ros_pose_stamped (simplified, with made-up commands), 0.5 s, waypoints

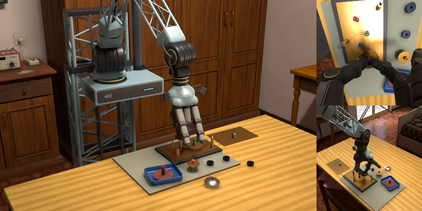R 666 39 106, 4 1 -100, 100 -7 4, 5, tips 0 -15 175, 30 101 174, 0 13 178, -30 106 171. Camera 1800 -636 699, -83 43 -35, 46 89 -1
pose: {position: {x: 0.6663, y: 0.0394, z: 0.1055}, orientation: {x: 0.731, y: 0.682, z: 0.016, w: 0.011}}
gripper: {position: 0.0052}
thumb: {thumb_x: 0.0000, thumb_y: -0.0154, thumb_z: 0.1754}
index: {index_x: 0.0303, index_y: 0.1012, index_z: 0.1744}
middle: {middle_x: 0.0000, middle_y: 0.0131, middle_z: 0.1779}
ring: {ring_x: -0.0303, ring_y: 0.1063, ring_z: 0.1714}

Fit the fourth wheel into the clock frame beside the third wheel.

pose: {position: {x: 0.6667, y: 0.0395, z: 0.0695}, orientation: {x: 0.731, y: 0.682, z: 0.016, w: 0.011}}
gripper: {position: 0.0000}
thumb: {thumb_x: 0.0000, thumb_y: -0.0058, thumb_z: 0.1718}
index: {index_x: 0.0303, index_y: 0.1072, index_z: 0.1701}
middle: {middle_x: 0.0000, middle_y: -0.0010, middle_z: 0.1715}
ring: {ring_x: -0.0303, ring_y: 0.1080, ring_z: 0.1706}
